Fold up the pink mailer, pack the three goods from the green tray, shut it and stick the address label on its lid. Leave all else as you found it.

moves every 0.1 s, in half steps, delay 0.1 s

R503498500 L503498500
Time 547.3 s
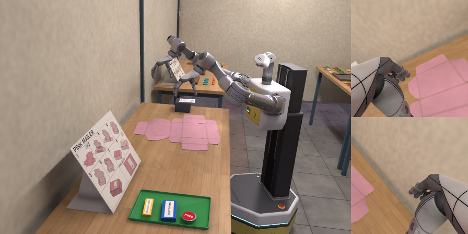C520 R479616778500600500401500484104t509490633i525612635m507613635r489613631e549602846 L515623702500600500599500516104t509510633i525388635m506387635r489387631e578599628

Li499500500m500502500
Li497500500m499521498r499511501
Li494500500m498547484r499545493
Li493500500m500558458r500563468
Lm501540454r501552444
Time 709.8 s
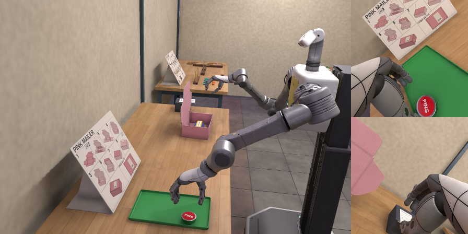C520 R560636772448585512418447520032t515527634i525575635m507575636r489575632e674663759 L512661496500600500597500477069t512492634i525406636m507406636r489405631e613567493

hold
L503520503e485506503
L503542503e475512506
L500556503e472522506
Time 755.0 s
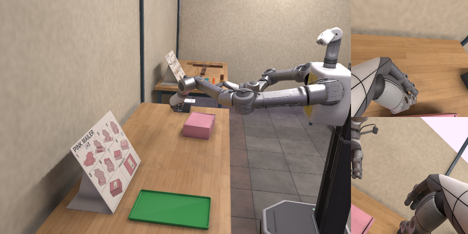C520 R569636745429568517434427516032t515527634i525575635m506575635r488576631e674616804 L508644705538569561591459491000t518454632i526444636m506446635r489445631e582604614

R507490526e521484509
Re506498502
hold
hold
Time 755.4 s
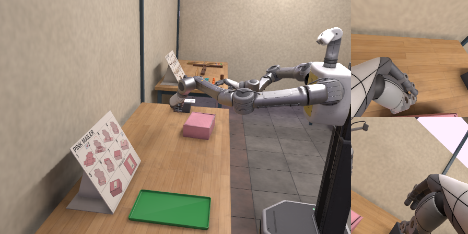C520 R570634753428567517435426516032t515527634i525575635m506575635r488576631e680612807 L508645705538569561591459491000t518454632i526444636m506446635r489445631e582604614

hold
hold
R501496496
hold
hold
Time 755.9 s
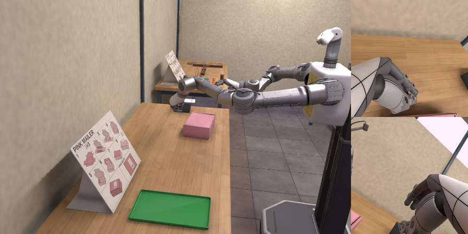C520 R570634752428567517435426516032t515527634i525575635m506575635r488576631e680612807 L508644705538569561591459491000t518454632i526444636m506446635r489445631e582604614

hold
R501498496532470492500 L507496498498514509500
R501498496564440485500e540410527 L510494498497526516500t500499500
R503496500578428483500 L513492497496532520500i499503500
R504498501578426480500 L514494496496532520500
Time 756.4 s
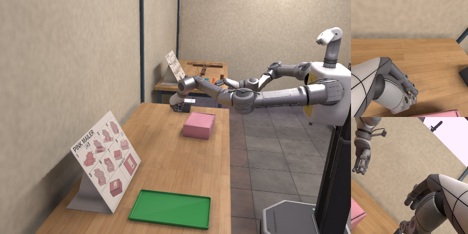C520 R569634752428567518431429485032t515527634i525575635m506575635r488576631e684603809 L509644705540572557592464483000t518453632i526444636m506446635r489445631e582604614

R503498500579426479500 L512494494496532520500
R501496498578426480500 L511496493496532520500
R503496497572432481500 L509494495498530519500t500499499
R503494497566438482500 L511494496499526517500
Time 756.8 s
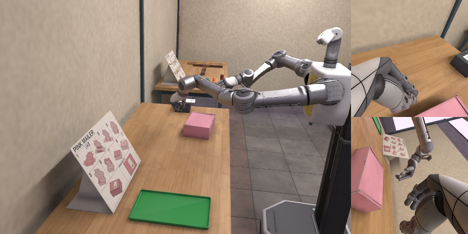C520 R570634752427566518455473415032t515527634i525575635m506575635r488576631e685578810 L511644704540581543589478459000t518454633i526444636m506446635r489445631e582603613

R501492498566438482500e446398472 L511494496497526516500t500499499
R503494500572432481500e436414464 L512494494496530517500
R503500505577430478500 L513494497496532520500i500501500
R502498501580430477500 L515496497496532520500t500499500
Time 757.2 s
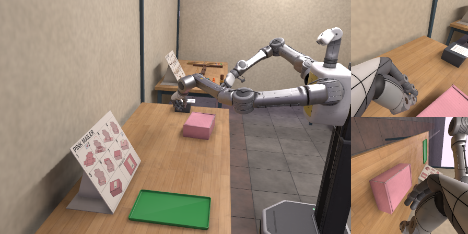C520 R570634752426565517493517402032t515527634i525575635m506575635r488576631e677563805 L513643703538586535582487444000t518455632i525445636m506446635r489445631e582603613

R501496498582430478500 L515496494496532520500
R500496497582430478500 L515494494496532520500e498492509
R500496497580430477500 L514492496496532520500e499486507
R501496498580430477500 L514494496496532520500
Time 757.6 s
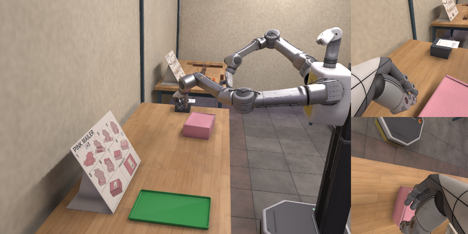C520 R570634752427566516544564437032t515527634i525575635m506575635r488576631e662549795 L515643703531592524567497426000t518455632i526444636m506446635r489445631e582602613

R497504513564444487500 L514494496496532520500
R490516538534472502500 L515494497496532520500i499502499
R485530563511492514500 L517494498496532520500t500499499
R483538579504498521500 L518494499496532520500
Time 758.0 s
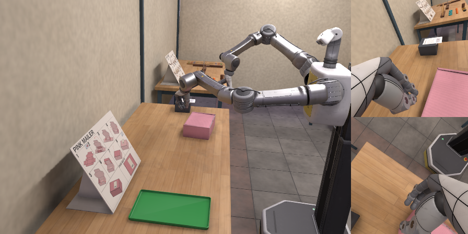C520 R568636757424563517562578491032t515527634i525575635m506575635r488576631e653544787 L517643701519597514545504411000t518455632i526444636m506446635r489445631e582601612

R481542585502496522500 L515496497498532519500t500499500
R479542583502496522500 L515496494498532519500
R479540580502496522500 L513496493496532520500
R477540579501496524500 L513496493495532519500t500498500
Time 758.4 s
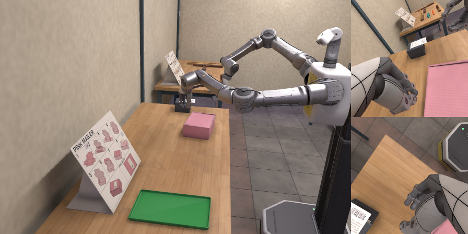C520 R563645776415550515550587493032t515527634i525575635m506575635r488576631e658552794 L519642701507599508522507403000t518454632i526444636m506446635r489445631e582601610

R476544581501496524500 L515496494495532519500
R473546581502496522500e502556520 L517496495496532520500
R468548572502496522500e494556513 L515496494496532520500i500503499
R464550558502496522500 L515496491496532520500
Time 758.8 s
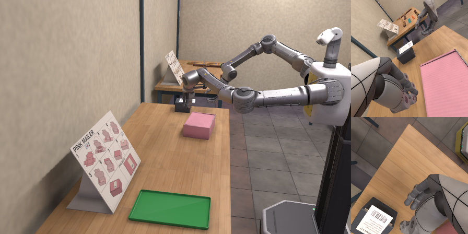C520 R557653791408537513537593495032t515527634i525575635m506575635r488576631e660560798 L521642701495600505500505400000t518454633i526444636m506446635r489445631e582601610

R461550538501498518500 L516496490496532517500
R463544517 L520496491497528516500
R473528504 L519496492498520512500
R490510497 L511496493498510506500
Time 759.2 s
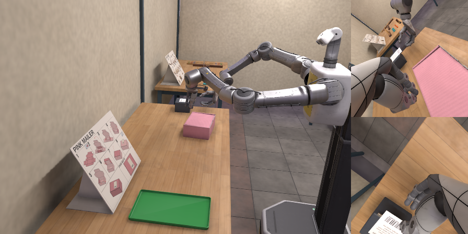C520 R548664800404527511526596496032t515527634i525575635m506575635r488576631e656574799 L524641699481598506475501403000t518454633i526444636m506446635r489445631e581602607

R500500497
hold
hold
hold
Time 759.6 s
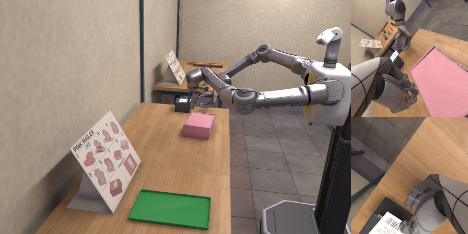C520 R547665801404526512526596496032t515527634i525575635m506575635r488576631e656575799 L525641699480598505473499404000t518454633i526444636m506446635r489445631e581601607

hold
R501496493 L501500496
hold
hold
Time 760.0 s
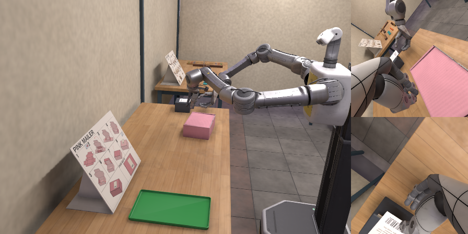C520 R547665800404526512526597496032t515527634i525575635m506575635r488576631e656575799 L524641699480598505473499404000t518454633i526444636m506446635r489445631e581601607

R503496497 Li498503499
hold
R500496497
R484496497
R466498498502498501500t500502500m500499500r500498500
R462500500t501505500i500496500m500496500r500495500
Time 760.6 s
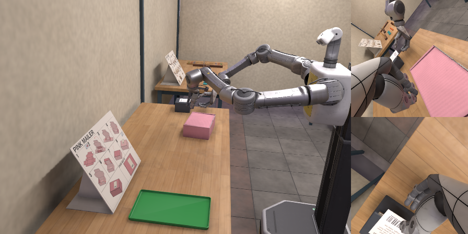C520 R543665800404526511526597497032t515527634i525575635m506575635r488575631e654577798 L525641699480598505473499404000t518454633i525444636m506446635r489445631e581601607

R469502500t501505500r500495500
R480498499t501505500i500496500m500496500r500495500
R491496498t501504500i500496500m500496500r500495500
R497494497t501504500i500496500m500496500r500495500
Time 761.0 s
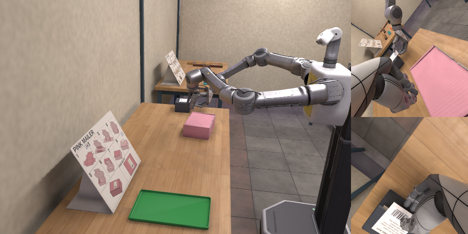C520 R537665801404526511526597497021t516533634i525570635m506570635r488569631e651581797 L524641699480598505473499404000t518454633i525444636m506446635r489445631e581601607

Rt501504500i500496500m500496500r500495500
R501498496t501504500i500496500m500496500r500495500
Rt501504500i500496500m500496500r500495500 Li500503499
Rt501504500i500496500m500496500r500495500
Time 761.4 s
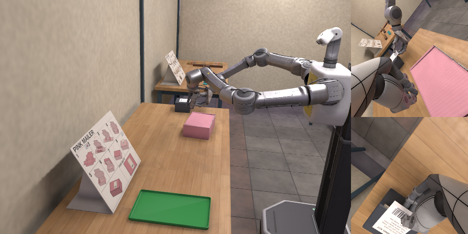C520 R537665801404526511526597497012t516537634i525565635m506565635r488563632e651582797 L524641699480598505473499404000t518454633i525444636m506446635r489445631e581601607

Rt501504500i500496500m500495500r500494500
Rt501504500i500496500m500495500r500495500
Rt501504500i500496500m500495500
R505490497t501504500i500495500m500495500
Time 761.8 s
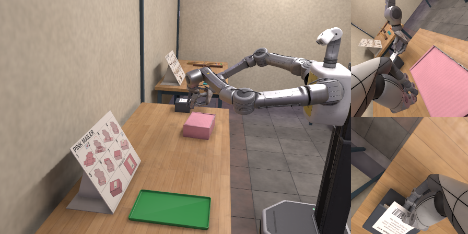C520 R537665801404526511526597497001t517542634i525561635m506559635r488556632e651582797 L524641699480598505473499404000t518454633i526444636m506446635r489445631e581601607

R507482498t500502500i500495500
R510468498t500503499i500499499m500499499r500498500 Li499503499
R514454496t501512496i499496498m500497498
R512432494500502497500t502519492i498492496m500495497
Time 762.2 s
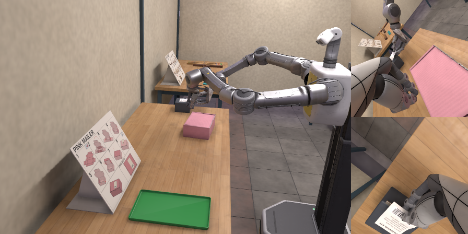C520 R539660801404526511526597497000t518544634i525558635m507558635r488554632e653577798 L524641699480598505473499404000t518454633i526444636m506446635r489445631e581601607

R504414488498502496500t502520492i498489496m499494497
R502412463499504492500t502519492i498488495m499493497r500499500
R500420433497504487500t501518492e479436472
R500442408497506485500t501518492r500499500e465440461
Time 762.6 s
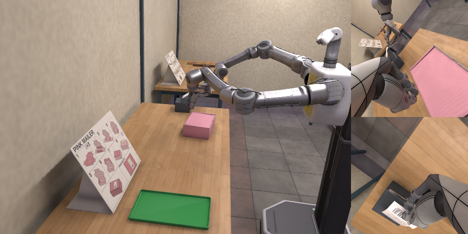C520 R539645796405530513530595496000t518546634i525557635m506557636r488553632e655568797 L525641699480598505473499404000t518454633i526444636m506446635r489445631e581601607

R500464392497506485500t501519492m500493496
R500478385498506486500t501519492
R502484383498506486500t501519492
R503490384497506485500t501519492
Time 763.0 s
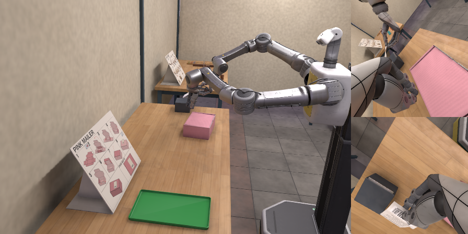C520 R540638774410540516539592492000t518546634i525557635m507557635r488553632e648556789 L524641699480598505473499404000t518454633i526444636m506446635r489445631e581601607

R502492383496506486500t501518493
R502494383496506486500t501518493e442484435
R503496384497506485500t501519493
R502496386498506486500t501519492
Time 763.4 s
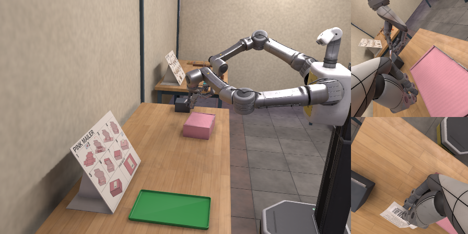C520 R540637750415549519548587488000t518546634i525557635m507557635r488553632e637551777 L524641699480598505473499404000t518454633i526444636m506446635r489445631e581601607

R502498386497506487500t501519492
R502500386497506487500t501518492
R504502387498504490500t501518492
R504506390t501518492
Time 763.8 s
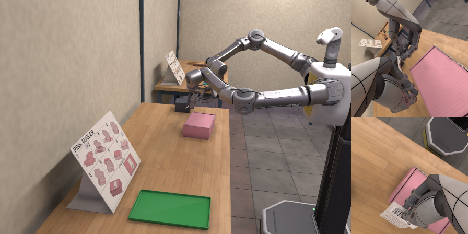C520 R541638726421558522556582484000t518546634i525557635m507558635r488553632e627549762 L524641699480598505473499404000t518454633i526444636m506446635r489445631e581601607

R505512401t501518492e463508429
R505526427500500500500t501518492
R504534457t501518492
R503524484t501518493
